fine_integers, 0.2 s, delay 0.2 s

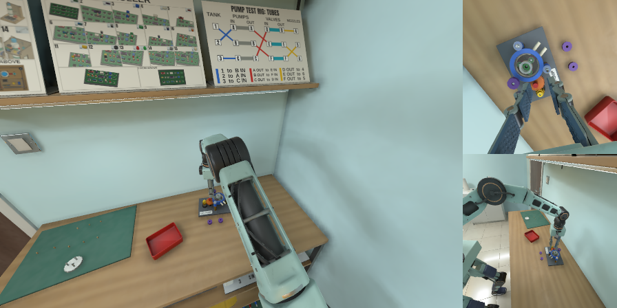R 630 203 921, -1 0 -100, -100 0 1, 31. Base. Camera 10 130 1535, 85 -5 -52, -6 -100 0
62989,20256,92085,22145,-22200,-107,3120,0,0,0

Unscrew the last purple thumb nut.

67307,19736,92597,11396,-29252,-43,3122,-8,-4,0
